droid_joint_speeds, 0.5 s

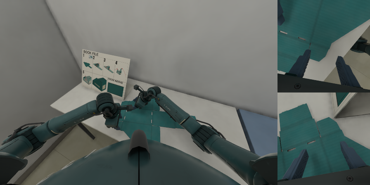R joints 35 10 -44 79 -127 66 -36, 509 40 47, 18 60 -78, 96 -28 0, 70. L joints 37 36 -59 123 -131 99 -25, 353 112 86, 9 -9 -99, -99 5 -9, 56. Torso joints 448. Base. Head 0 46. Camera 110 0 578, 70 0 -72, 0 -100 0

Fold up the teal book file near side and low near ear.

[0.00, 0.00, 0.00, 0.00, 0.00, 0.00, 0.00, 0.36, -0.02, -0.10, -0.14, -0.20, -0.13, -0.01, -0.16, 0.49, 0.000, 0.000, 0.000, 0.000, 0.00, 0.00]
